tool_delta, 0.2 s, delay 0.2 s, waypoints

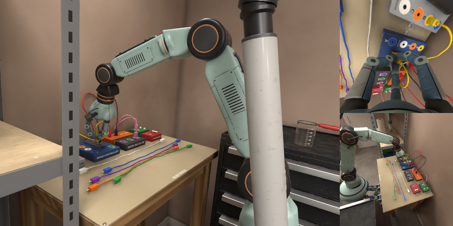R -253 266 825, -22 95 23, -69 -32 65, 6, tips 0 -7 145, 12 5 146, -13 4 146. Base. Camera 356, 1 19 98, 100 -8 0

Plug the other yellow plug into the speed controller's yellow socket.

R541561527463492519494t500510494i481491488m520492488 B499501500
